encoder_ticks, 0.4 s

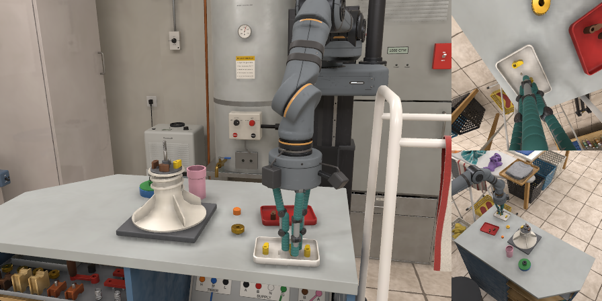R joints -21 33 74 69 -11 43 48, 652 -35 24, 0 0 -100, -94 -34 0, 14. Torso joints 884. Camera 1385 13 436, -93 -23 -28, -24 97 -2
1808,2420,2893,2832,1924,2532,2589,14,884

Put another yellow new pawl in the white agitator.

1806,2423,2879,2842,1923,2536,2587,9,884
